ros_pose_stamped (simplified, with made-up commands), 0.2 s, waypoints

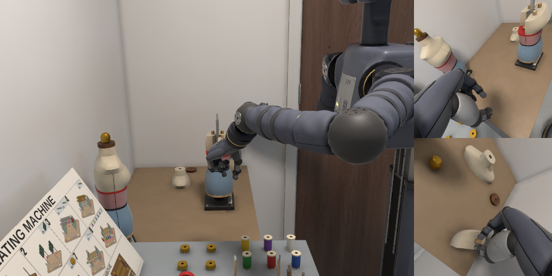R 426 -559 78, -15 -23 -96, 98 10 -17, 1, tips 15 33 124, 16 55 126, 6 44 66, -9 40 58, -21 39 53. L 460 121 262, -15 -21 -97, -82 57 0, 10, tips 14 -29 124, 15 -65 126, 6 -44 74, -10 -40 66, -21 -39 60. Base. Camera 487 1152 680, 3 -96 -29, -100 -2 -3
right_pose: {position: {x: 0.4261, y: -0.5587, z: 0.0780}, orientation: {x: 0.658, y: 0.740, z: -0.135, w: 0.022}}
right_gripper: {position: 0.0015}
right_thumb: {thumb_x: 0.0148, thumb_y: 0.0327, thumb_z: 0.1244}
right_index: {index_x: 0.0161, index_y: 0.0548, index_z: 0.1256}
right_middle: {middle_x: 0.0061, middle_y: 0.0436, middle_z: 0.0664}
right_ring: {ring_x: -0.0094, ring_y: 0.0403, ring_z: 0.0581}
right_little: {little_x: -0.0210, little_y: 0.0395, little_z: 0.0529}
left_pose: {position: {x: 0.4601, y: 0.1208, z: 0.2622}, orientation: {x: 0.458, y: -0.879, z: 0.058, w: 0.116}}
left_gripper: {position: 0.0105}
left_thumb: {thumb_x: 0.0144, thumb_y: -0.0291, thumb_z: 0.1244}
left_index: {index_x: 0.0149, index_y: -0.0655, index_z: 0.1258}
left_middle: {middle_x: 0.0065, middle_y: -0.0437, middle_z: 0.0738}
left_ring: {ring_x: -0.0099, ring_y: -0.0404, ring_z: 0.0660}
left_little: {little_x: -0.0211, little_y: -0.0393, little_z: 0.0598}
base: {forward: 0.0000, left: 0.0000, turn_left: 0.000}

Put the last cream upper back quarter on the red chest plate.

right_pose: {position: {x: 0.4301, y: -0.5581, z: 0.1169}, orientation: {x: 0.664, y: 0.735, z: -0.135, w: 0.020}}
right_gripper: {position: 0.0000}
right_thumb: {thumb_x: 0.0158, thumb_y: 0.0387, thumb_z: 0.1224}
right_index: {index_x: 0.0171, index_y: 0.0469, index_z: 0.1232}
right_middle: {middle_x: 0.0061, middle_y: 0.0446, middle_z: 0.0634}
right_ring: {ring_x: -0.0104, ring_y: 0.0413, ring_z: 0.0571}
right_little: {little_x: -0.0206, little_y: 0.0402, little_z: 0.0521}
left_pose: {position: {x: 0.4600, y: 0.1209, z: 0.2624}, orientation: {x: 0.458, y: -0.879, z: 0.058, w: 0.116}}
left_gripper: {position: 0.0104}
left_thumb: {thumb_x: 0.0145, thumb_y: -0.0294, thumb_z: 0.1244}
left_index: {index_x: 0.0147, index_y: -0.0652, index_z: 0.1257}
left_middle: {middle_x: 0.0063, middle_y: -0.0440, middle_z: 0.0737}
left_ring: {ring_x: -0.0099, ring_y: -0.0405, ring_z: 0.0658}
left_little: {little_x: -0.0217, little_y: -0.0391, little_z: 0.0591}
base: {forward: 0.0001, left: 0.0000, turn_left: 0.000}
